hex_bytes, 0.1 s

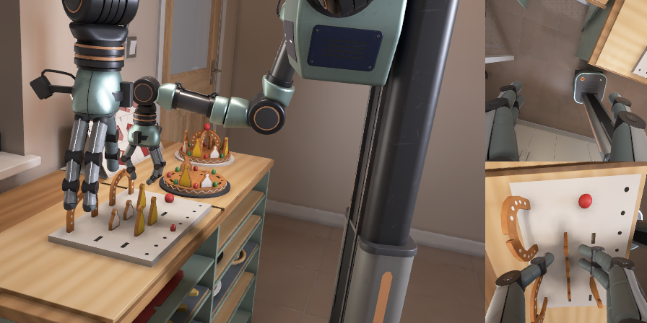R -229 450 1262, 0 100 0, 95 0 -30, 36, tips 0 -27 146, 12 26 147, -12 26 146. L -172 230 621, 0 100 0, 1 0 100, 126, tips 0 75 145, 12 -74 147, -12 -74 147. Base. Camera 573, 3 29 96, 100 -10 0

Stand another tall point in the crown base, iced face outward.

804801826800800800B948008218008007DF8008007D87FF800800800800800800000800800800800800800800800800800800800
